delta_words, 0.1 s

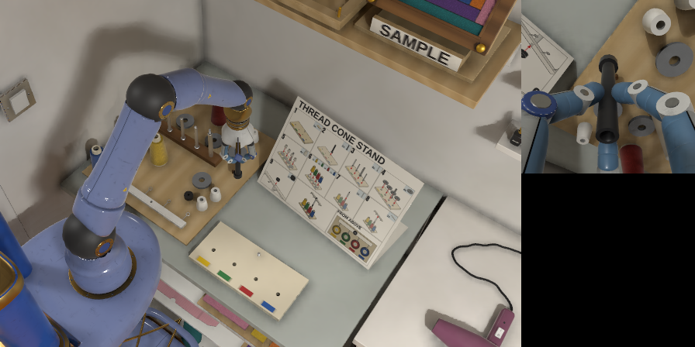R -10 1298 1011, 1 100 1, -88 0 47, 10, tips 0 -13 146, 10 6 146, -13 7 146. Base. Camera 1439, 3 80 59, 100 -4 0

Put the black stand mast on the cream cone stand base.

R right 18 up 7 near 48 ccw 4 close 10t500512494i486491491m516490490 B500500500
